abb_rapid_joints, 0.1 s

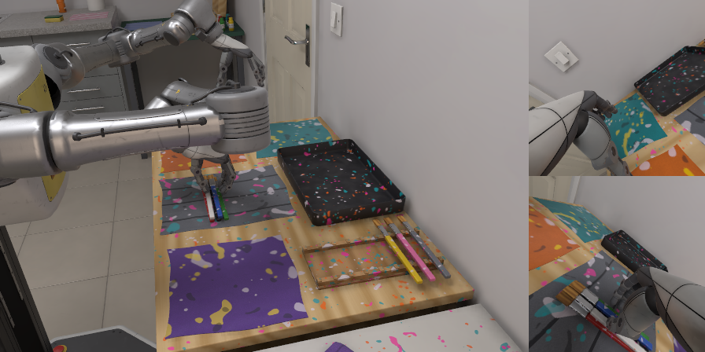R joints 89 22 -84 115 -129 92 -71, 451 83 837, 0 0 -100, 100 8 0, 22, tips 15 32 134, 25 70 135, 7 69 135, -11 71 132. L joints 40 76 -23 131 63 -87 57, 578 347 1007, 0 0 -100, -100 0 0, 104, tips 9 10 133, 25 -112 135, 7 -113 135, -11 -113 131. Torso joints 633. Base. Camera 375 -924 1427, 18 85 -49, 97 -22 -4
T_ROB_R: MoveAbsJ [89.3,21.5,-83.7,115.2,-129.4,92.0,-70.6], vmax, fine, tool0;
T_ROB_R: g_MoveTo 21.7;
T_ROB_R: Set_thumb [15.5,31.8,134.3];
T_ROB_R: Set_index [24.9,69.9,135.1];
T_ROB_R: Set_middle [6.8,69.5,135.1];
T_ROB_R: Set_ring [-11.1,70.7,131.7];
T_ROB_L: MoveAbsJ [39.9,75.9,-22.7,131.4,62.9,-86.7,56.9], vmax, fine, tool0;
T_ROB_L: g_MoveTo 103.7;
T_ROB_L: Set_thumb [8.8,9.9,133.1];
T_ROB_L: Set_index [24.9,-112.5,134.8];
T_ROB_L: Set_middle [6.5,-112.5,135.3];
T_ROB_L: Set_ring [-11.3,-113.2,131.3];
Set_torso [632.7];
Set_base [0.0,0.0,0.0];

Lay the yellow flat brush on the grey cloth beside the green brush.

T_ROB_R: MoveAbsJ [89.7,21.9,-83.3,115.4,-128.8,92.1,-70.9], vmax, fine, tool0;
T_ROB_R: g_MoveTo 22.0;
T_ROB_R: Set_thumb [15.3,32.1,134.3];
T_ROB_R: Set_index [24.9,70.4,135.1];
T_ROB_R: Set_middle [6.8,69.2,135.1];
T_ROB_R: Set_ring [-11.1,70.8,131.7];
Set_base [-0.2,0.0,0.0];
